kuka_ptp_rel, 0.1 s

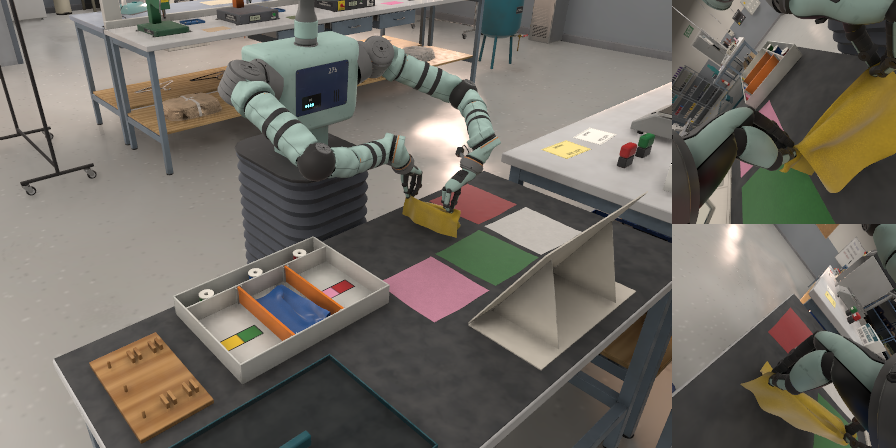R joints 69 12 -84 96 70 -54 28, 289 169 86, 0 0 -100, 1 100 0, 0, tips 13 31 105, 16 41 105, 4 39 104. L joints 46 56 -54 95 117 -69 -37, 438 174 98, 0 0 -100, 0 100 0, 0, tips 13 -36 103, 16 -47 104, 4 -46 104. Torso joints 316. Base. Camera 1305 -984 856, -66 56 -50, 65 76 0

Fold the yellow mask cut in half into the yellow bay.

R: PTP_REL {A1 0.70, A2 0.59, A3 0.39, A4 0.50, A5 0.99, A6 -0.25, A7 -0.11}
L: PTP_REL {A1 0.67, A2 0.00, A3 0.07, A4 -0.27, A5 0.58, A6 -0.54, A7 0.30}
